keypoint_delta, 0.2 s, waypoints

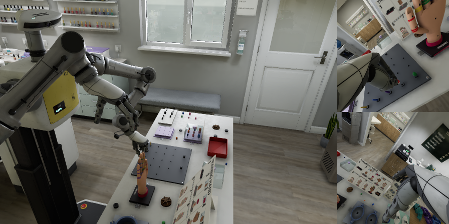R -155 379 609, 0 100 0, 97 0 -24, 104, tips 9 -10 133, 25 112 135, 7 113 135, -11 113 131. L -149 885 1058, 0 100 0, -97 0 24, 0, tips 17 -44 134, 18 -56 136, 7 -47 72, -11 -44 63. Base. Camera 951, 1 49 87, 100 -1 0

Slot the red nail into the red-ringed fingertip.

R500500500500500500500500500 L500500500500500499500500499t503473487i505528486m500500497r500500498 B500500500
